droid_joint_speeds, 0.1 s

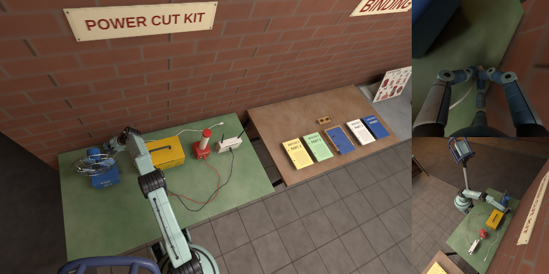R joints 0 61 46 -135 -55 153, 720 146 38, 25 58 -78, 96 -4 28, 5, tips 0 -14 145, 3 2 141, -11 8 145. Torso joints 240. Base. Camera 86 36 1256, 35 -35 -87, -45 -88 17

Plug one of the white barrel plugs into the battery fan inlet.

[0.15, -0.29, 0.04, -0.08, -0.28, 0.08, 1.00, 0.000, 0.000, 0.000, 0.000, 0.000, 0.000, 0.000, 0.000, 0.000, 0.000, 0.000, 0.000, 0.00]
